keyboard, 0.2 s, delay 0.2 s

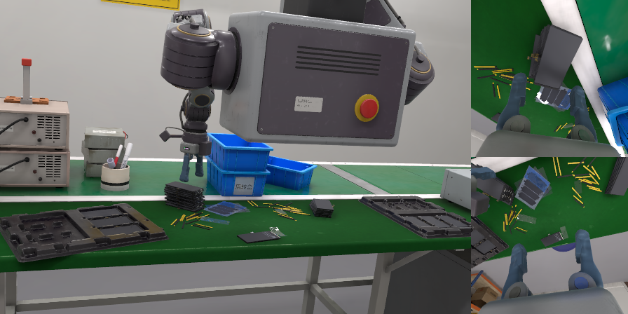R 78 201 1286, 0 100 0, 95 0 33, 72. L -84 350 1335, 0 100 -1, 45 0 89, 64. Base. Camera 439, 2 21 98, 100 -10 0

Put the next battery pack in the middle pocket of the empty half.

L> s1
